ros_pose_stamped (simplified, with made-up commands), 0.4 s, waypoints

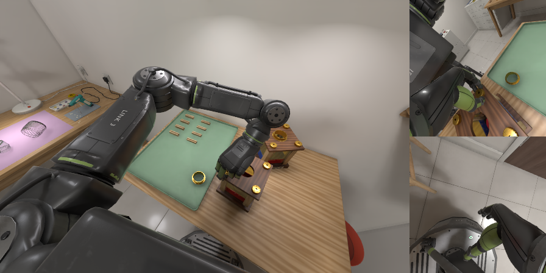R -63 -312 445, 37 52 -77, -37 -67 -64, 96, tips 15 -12 123, 21 106 124, 4 106 125, -13 107 122, -28 104 102. L 324 24 1016, -1 0 -100, 84 -54 -1, 17, tips 15 -31 124, 24 -63 125, 6 -63 124, -10 -43 56, -22 -42 51. Base. Head 19 48. Camera 95 23 1423, 63 22 -74, 32 -95 0
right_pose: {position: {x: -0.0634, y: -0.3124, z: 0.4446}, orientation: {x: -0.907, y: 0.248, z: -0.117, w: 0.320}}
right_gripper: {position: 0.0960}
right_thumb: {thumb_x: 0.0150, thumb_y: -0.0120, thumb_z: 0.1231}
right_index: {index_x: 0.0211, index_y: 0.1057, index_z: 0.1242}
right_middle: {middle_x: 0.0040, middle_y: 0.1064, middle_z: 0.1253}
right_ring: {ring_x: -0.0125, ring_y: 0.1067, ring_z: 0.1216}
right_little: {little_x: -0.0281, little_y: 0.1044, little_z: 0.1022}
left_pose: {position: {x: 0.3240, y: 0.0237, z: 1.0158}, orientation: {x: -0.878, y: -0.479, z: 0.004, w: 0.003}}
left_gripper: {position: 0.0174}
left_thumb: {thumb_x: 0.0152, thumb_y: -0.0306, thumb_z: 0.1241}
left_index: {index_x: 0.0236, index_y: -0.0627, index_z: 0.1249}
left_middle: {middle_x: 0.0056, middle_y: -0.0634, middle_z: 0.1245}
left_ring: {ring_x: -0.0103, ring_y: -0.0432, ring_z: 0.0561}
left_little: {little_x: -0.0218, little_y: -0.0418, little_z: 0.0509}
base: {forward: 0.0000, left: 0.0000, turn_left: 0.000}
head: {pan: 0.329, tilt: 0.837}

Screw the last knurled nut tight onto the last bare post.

right_pose: {position: {x: -0.0632, y: -0.3120, z: 0.4447}, orientation: {x: -0.907, y: 0.248, z: -0.118, w: 0.320}}
right_index: {index_x: 0.0211, index_y: 0.1056, index_z: 0.1243}
right_ring: {ring_x: -0.0126, ring_y: 0.1067, ring_z: 0.1216}
left_pose: {position: {x: 0.3228, y: 0.0236, z: 1.0167}, orientation: {x: -0.895, y: -0.446, z: 0.001, w: 0.002}}
left_gripper: {position: 0.0271}
left_thumb: {thumb_x: 0.0151, thumb_y: -0.0257, thumb_z: 0.1244}
left_index: {index_x: 0.0238, index_y: -0.0671, index_z: 0.1251}
left_middle: {middle_x: 0.0056, middle_y: -0.0690, middle_z: 0.1251}
left_ring: {ring_x: -0.0103, ring_y: -0.0422, ring_z: 0.0561}
left_little: {little_x: -0.0214, little_y: -0.0417, little_z: 0.0509}
base: {forward: 0.0001, left: -0.0001, turn_left: 0.000}
